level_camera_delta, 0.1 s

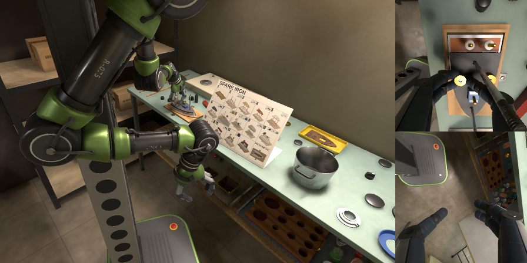R 31 623 513, 29 95 11, 89 -31 33, 49, tips 0 -34 146, 12 32 147, -12 32 147. L -89 720 1282, -2 100 -1, 79 2 62, 12, tips 0 16 144, 12 -13 146, -12 -14 146. Base. Camera 775, 3 59 81, 100 -4 0

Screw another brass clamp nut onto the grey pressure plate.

R500500500500500500501t500500500i500500500m500500500 L501499500500562499488t500495499i500505499m500505499 B500500500
